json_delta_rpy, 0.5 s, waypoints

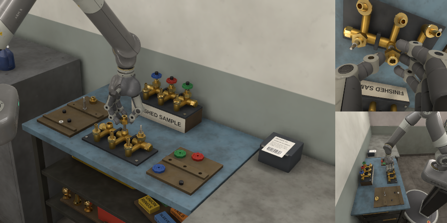R 527 145 113, -3 3 -100, -81 59 4, 27, tips 0 -24 175, 30 17 176, 0 26 179, -30 18 176. Base. Camera 324 -1283 917, 22 85 -48, 97 -24 2

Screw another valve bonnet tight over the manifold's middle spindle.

{"arm": {"position": {"x": 0.0, "y": 0.2, "z": -12.2}, "rotation": {"roll": 0.0, "pitch": -0.1, "yaw": 0.0}, "grip": 0.08, "thumb": {"thumb_x": 0.0, "thumb_y": 6.9, "thumb_z": -2.3}, "index": {"index_x": 0.0, "index_y": -1.0, "index_z": 0.0}, "middle": {"middle_x": 0.0, "middle_y": -11.8, "middle_z": -3.5}, "ring": {"ring_x": 0.0, "ring_y": -0.1, "ring_z": 0.1}}, "base": {"forward": -0.1, "left": 0.0, "turn_left": 0.0}}
